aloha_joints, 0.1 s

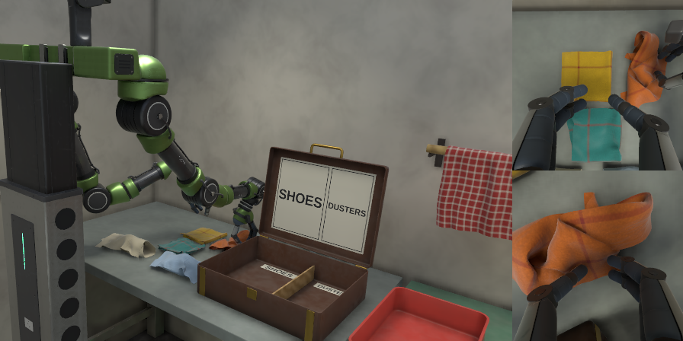R joints 0 36 51 13 -115 24, 642 -200 809, 15 -3 -99, 92 -36 15, 28, tips 0 -23 146, 12 22 147, -12 23 146. L joints -24 12 104 28 -83 105, 563 -26 923, 39 1 -92, -9 -100 -5, 30, tips 0 24 145, 12 -23 147, -12 -23 147. Torso joints 637. Base. Camera -781 -1230 1532, 80 56 -23, 58 -81 5
[-0.422, 0.201, 1.817, 0.497, -1.452, 1.837, 0.24, 0.000, 0.024, 0.145, 0.012, -0.023, 0.147, -0.012, -0.023, 0.147, -0.005, 0.631, 0.887, 0.234, -2.014, 0.418, 0.23, 0.000, -0.023, 0.146, 0.012, 0.022, 0.147, -0.012, 0.023, 0.146, 0.637, 0.000, 0.000, 0.000]

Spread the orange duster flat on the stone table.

[-0.422, 0.201, 1.817, 0.497, -1.452, 1.837, 0.24, 0.000, 0.025, 0.146, 0.012, -0.023, 0.147, -0.012, -0.023, 0.147, 0.002, 0.752, 0.639, 0.226, -1.990, 0.350, 0.23, 0.000, -0.023, 0.146, 0.012, 0.023, 0.147, -0.012, 0.023, 0.146, 0.637, 0.000, 0.000, 0.000]
